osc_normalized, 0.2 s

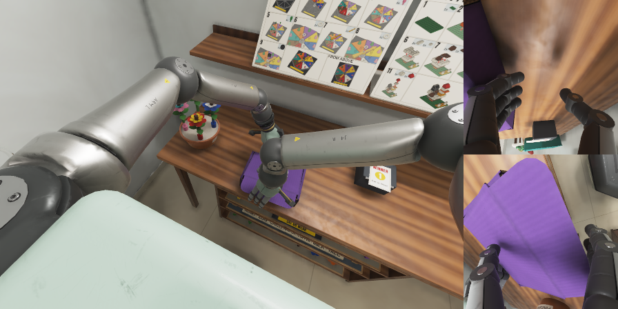R 468 43 847, 32 -2 -95, -88 37 -30, 126, tips 0 -75 146, 23 74 147, 0 75 147, -23 84 142. L 678 77 818, 14 -40 -91, 99 4 13, 58, tips 0 39 145, 23 -33 146, 0 -36 146, -23 -38 146. Base. Camera 122 33 1500, 52 26 -81, 44 -90 0

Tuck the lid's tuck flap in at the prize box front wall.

[0.004, -0.005, 0.010, -0.005, -0.008, -0.009, -1.00, 0.000, 0.000, 0.000, 0.000, 0.000, 0.000, 0.000, 0.000, 0.000, 0.000, -0.017, 0.004, 0.000, 0.002, 0.000, 0.000, 0.000, 0.000, 0.05, 0.000, 0.000, 0.000, 0.000, -0.007, 0.001, 0.000, 0.000, 0.000, 0.000, 0.000, 0.000, 0.000, 0.000, 0.000]
